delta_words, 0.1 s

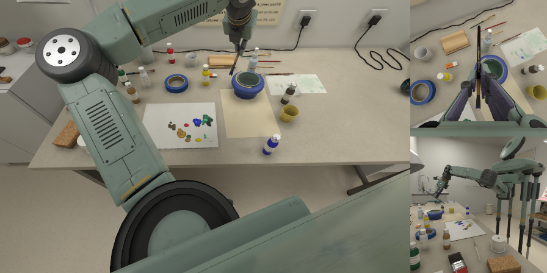R 125 314 584, 22 84 50, 91 0 -41, 8. Base. Head -20 57. Camera 535, 0 84 54, 100 0 0

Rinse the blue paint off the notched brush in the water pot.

R right 42 down 2 away 23 tipaway 7 cw 5 tipright 4 close 8 B500500500
